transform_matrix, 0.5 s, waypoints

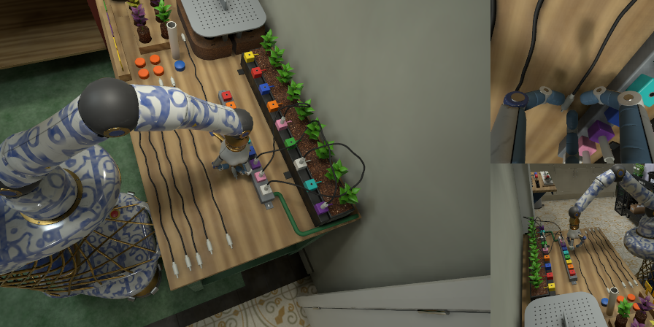R 565 -39 25, 0 0 -100, 100 0 0, 26, tips 0 -21 132, 19 11 132, -18 11 133. Base. Camera 379 -404 929, 23 36 -90, 93 -35 9
matrix: 0.003 1.000 -0.001 0.565 1.000 -0.003 -0.005 -0.039 -0.005 -0.001 -1.000 0.025; gripper: 0.026; thumb: 0.000 -0.021 0.132; index: 0.019 0.011 0.132; middle: -0.018 0.011 0.133
base: 0.000 0.000 0.000

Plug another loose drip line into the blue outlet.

matrix: 0.010 1.000 0.000 0.571 1.000 -0.010 -0.005 -0.038 -0.005 0.000 -1.000 -0.003; index: 0.019 0.011 0.133; middle: -0.018 0.011 0.132
